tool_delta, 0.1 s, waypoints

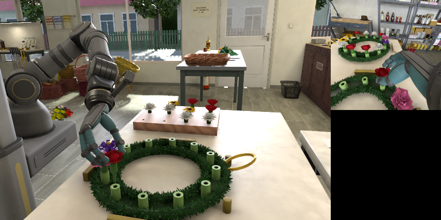R -113 233 445, 52 77 -37, -58 0 -81, 34, tips 13 16 105, 18 61 105, 3 62 106. Base. Camera 317, -1 31 95, 100 3 0

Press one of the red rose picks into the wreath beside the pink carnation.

R489500513501500499486t500511498i500494499m500497499 B500500500
